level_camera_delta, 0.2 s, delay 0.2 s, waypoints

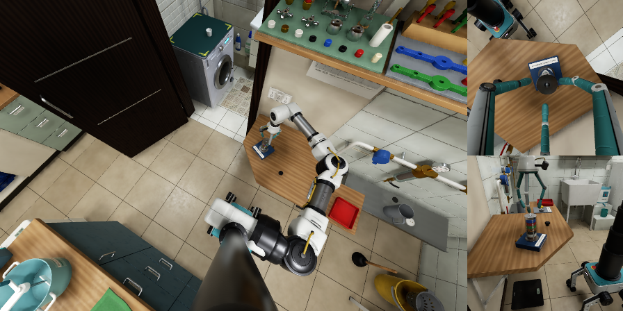R 234 996 504, 0 100 0, 17 0 99, 69, tips 0 -41 199, 35 21 199, -36 21 200. Base. Camera 1977, 0 93 36, 100 0 0

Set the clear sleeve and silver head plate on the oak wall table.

R498508505501500500499t500499500i500500500m500500500 B500500500
